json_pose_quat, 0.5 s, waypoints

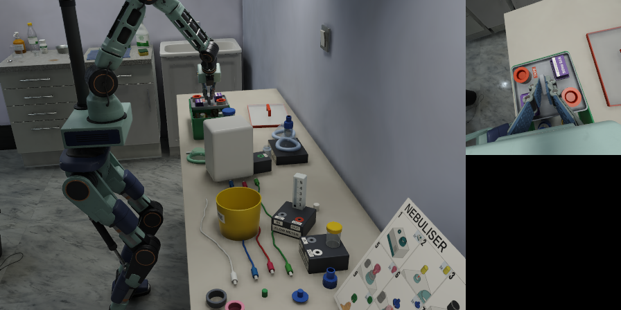R 428 327 138, -3 56 -83, 100 6 0, 11. Base. Camera 399 -1680 793, 6 90 -43, 100 -8 -2
{"arm": {"position": [0.428, 0.327, 0.138], "rotation": [0.213, -0.656, -0.695, -0.201], "gripper": 0.011}, "base": [0.000, 0.000, 0.000]}

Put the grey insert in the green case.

{"arm": {"position": [0.428, 0.330, 0.103], "rotation": [0.213, -0.656, -0.695, -0.202], "gripper": 0.007}}
